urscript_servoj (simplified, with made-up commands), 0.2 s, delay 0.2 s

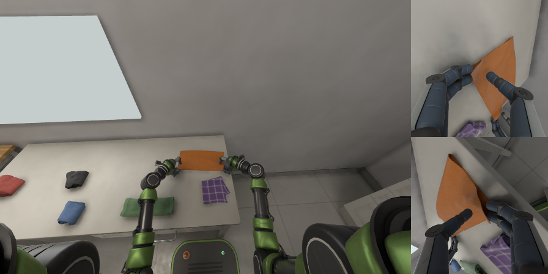R joints 8 -6 104 66 -58 113, 546 -131 830, 38 43 -82, -61 -56 -57, 25, tips 0 -22 145, 12 20 146, -12 20 146. L joints 3 -10 108 55 -41 122, 555 138 831, 49 -30 -82, 70 -43 57, 24, tips 0 21 145, 12 -20 146, -12 -20 146. Torso joints 597. Base. Head -3 49. Camera 110 -4 1600, 66 -3 -75, -5 -100 0
right: servoj([0.1345, -0.1089, 1.8231, 1.1533, -1.0037, 1.9789])
right: rq_move(205)
right: set_thumb([0.000, -0.022, 0.145])
right: set_index([0.012, 0.020, 0.146])
right: set_middle([-0.012, 0.020, 0.146])
left: servoj([0.0443, -0.1781, 1.8898, 0.9684, -0.7104, 2.1316])
left: rq_move(207)
left: set_thumb([0.000, 0.021, 0.145])
left: set_index([0.012, -0.020, 0.146])
left: set_middle([-0.012, -0.020, 0.146])
set_torso([0.597])
set_base([0.000, 0.000, 0.0000])
set_head([-0.0495, 0.8492])

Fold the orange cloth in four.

right: servoj([0.0342, -0.0769, 1.9261, 0.7564, -1.1252, 2.3027])
left: servoj([-0.0181, -0.1102, 1.9601, 0.5600, -0.9614, 2.5051])
left: set_index([0.012, -0.021, 0.147])
set_head([-0.0513, 0.8511])
